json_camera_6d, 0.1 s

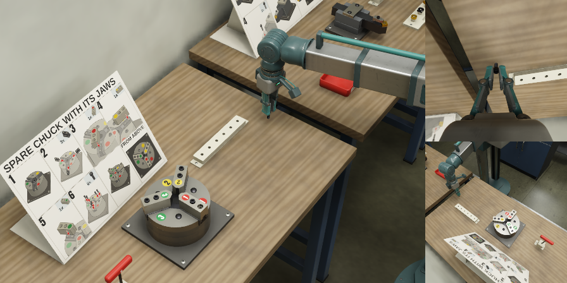R 164 -98 1938, 1 69 72, -73 50 -47, 11. Base. Camera 1390, -1 -70 -72
{"arm": {"position": [0.164, -0.098, 1.938], "rotation": [0.687, 0.520, -0.508, -0.727, 0.497, -0.474], "gripper": 0.011}, "base": [0.000, 0.000, 0.000]}

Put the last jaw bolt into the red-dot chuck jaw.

{"arm": {"position": [0.135, -0.070, 1.877], "rotation": [0.680, 0.523, -0.513, -0.733, 0.491, -0.470], "gripper": 0.000}, "base": [0.000, 0.000, 0.000]}
